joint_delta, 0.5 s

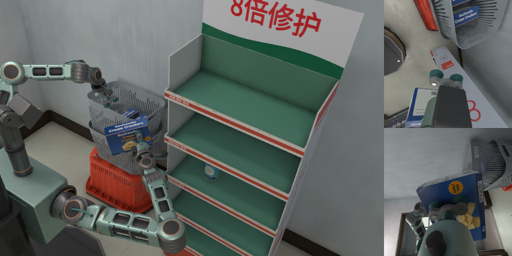R joints 121 80 62 137 -1 9 -3, 495 -197 874, 68 74 0, 10 -10 -99, 0. L joints 141 12 57 85 54 -36 50, 598 52 892, 34 -20 -92, 80 -46 39, 40. Torso joints 352. Camera -457 -984 1991, 66 37 -65, 52 -85 5

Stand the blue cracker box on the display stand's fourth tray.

R542760585544665300539500 L389463399316496498495500 T502
